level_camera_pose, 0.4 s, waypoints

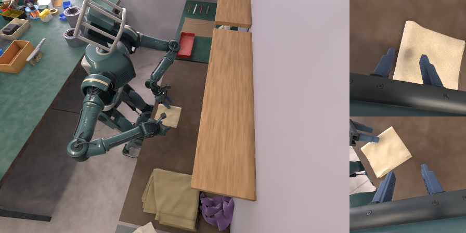R -57 973 542, 38 76 52, 82 -1 -58, 50. L -37 1105 786, 55 82 -18, -19 -9 -98, 48. Base. Camera 1929, 0 85 53, 100 0 0
R486743385538576552582499442050 L491776447555582482481491402048 B500500500

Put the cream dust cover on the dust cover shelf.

L491784446555581483482491402048
